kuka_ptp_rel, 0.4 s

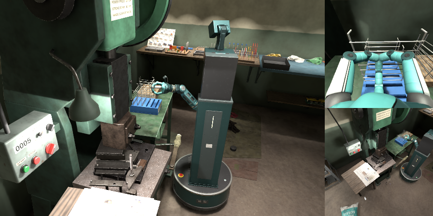R joints -83 1 134 58 -44 79, 69 487 1008, 8 99 -10, 85 -12 -50, 1, tips 0 -8 137, 7 4 137, -9 5 137. Torso joints 545. Base. Camera -1635 204 1754, 88 10 -47, 12 -99 3

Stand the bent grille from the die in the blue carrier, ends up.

PTP_REL {A1 0.26, A2 2.26, A3 -3.95, A4 2.05, A5 0.91, A6 -2.36}
GRIP(0.0)
